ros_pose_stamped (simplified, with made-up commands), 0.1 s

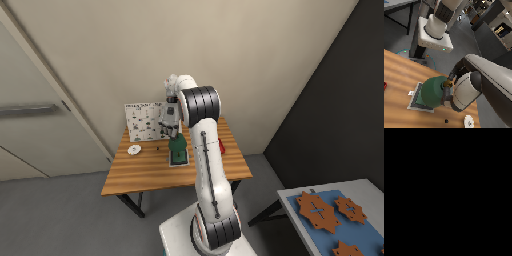R 528 -61 240, 0 1 -100, -81 58 1, 9, tips 24 44 154, 25 87 156, 9 61 101, -14 57 90, -30 56 81. Camera 14 115 797, 64 -36 -68, -49 -87 0
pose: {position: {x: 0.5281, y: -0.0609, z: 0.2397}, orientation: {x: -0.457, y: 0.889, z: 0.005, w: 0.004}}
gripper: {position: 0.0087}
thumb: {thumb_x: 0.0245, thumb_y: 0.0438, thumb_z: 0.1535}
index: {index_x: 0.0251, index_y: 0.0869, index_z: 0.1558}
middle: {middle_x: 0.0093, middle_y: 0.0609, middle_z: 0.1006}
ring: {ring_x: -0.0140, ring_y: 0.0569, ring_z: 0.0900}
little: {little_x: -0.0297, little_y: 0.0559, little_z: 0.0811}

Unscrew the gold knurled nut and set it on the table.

pose: {position: {x: 0.5267, y: -0.0598, z: 0.2399}, orientation: {x: -0.557, y: 0.830, z: 0.002, w: 0.005}}
gripper: {position: 0.0000}
thumb: {thumb_x: 0.0253, thumb_y: 0.0487, thumb_z: 0.1523}
index: {index_x: 0.0261, index_y: 0.0810, index_z: 0.1537}
middle: {middle_x: 0.0093, middle_y: 0.0610, middle_z: 0.0961}
ring: {ring_x: -0.0140, ring_y: 0.0569, ring_z: 0.0859}
little: {little_x: -0.0290, little_y: 0.0569, little_z: 0.0782}
